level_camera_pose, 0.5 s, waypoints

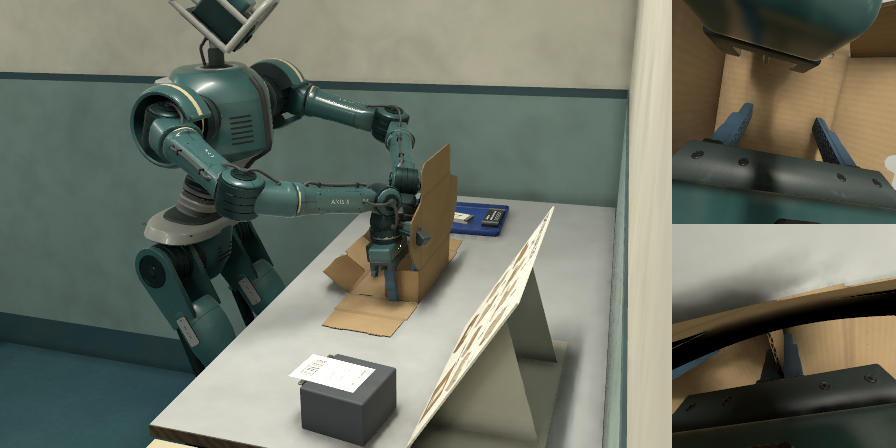R 103 683 1491, 11 99 -4, -39 0 -92, 3. L 111 681 1594, -14 93 -33, -91 0 41, 80. Base. Camera 699, -1 33 94, 100 3 0
R526671623511599496461500408003 L528670649486593467409500541080 B500500500

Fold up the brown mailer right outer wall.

R527673622510599496462500408000 L523655665505599485408511539096
